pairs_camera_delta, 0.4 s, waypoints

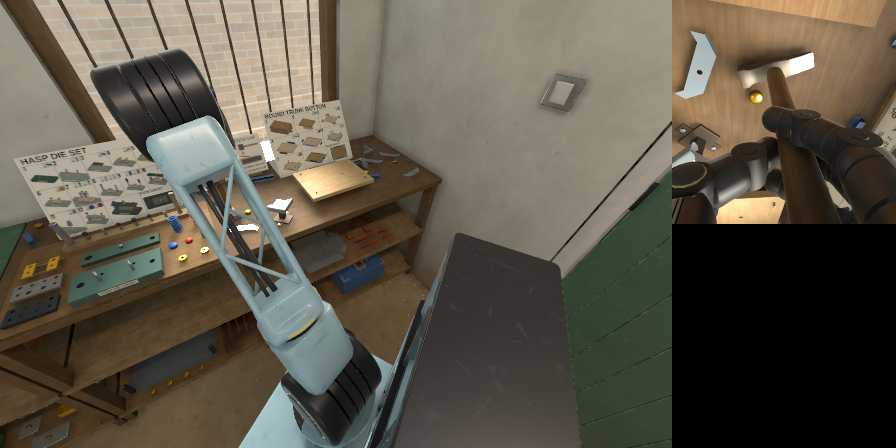R -425 -171 941, 18 48 86, -58 -65 49, 8, tips 0 -12 172, 30 -9 172, 0 19 178, -30 -6 172. Base. Head -61 42. Camera 691, 0 -74 -67

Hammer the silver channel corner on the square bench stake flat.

position x=+0 y=-13 z=-12 rotation rx=+0.0 ry=-0.2 rz=+0.3 grip=-8 thumb thumb_x=+0 thumb_y=+15 thumb_z=-7 index index_x=+0 index_y=+0 index_z=+0 middle middle_x=+0 middle_y=-22 middle_z=-9 ring ring_x=+0 ring_y=-1 ring_z=+0 | base forward=+0 left=+0 turn_left=+0.0
